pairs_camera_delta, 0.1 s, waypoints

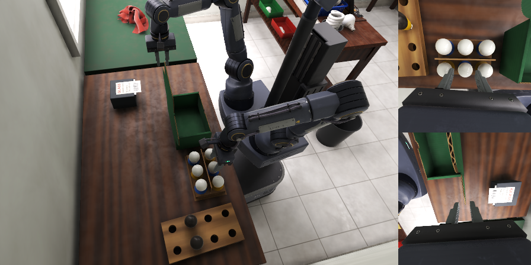R -152 -294 1036, -4 55 83, -98 16 -15, 25. L 61 110 936, -24 57 78, -17 -82 55, 51. Camera 944, 5 -56 -83

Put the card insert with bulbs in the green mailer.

R: position x=+0 y=+0 z=+0 rotation rx=-0.4 ry=+0.1 rz=+0.0 | L: position x=-4 y=-2 z=-11 rotation rx=-0.5 ry=+5.0 rz=+5.8 grip=-8
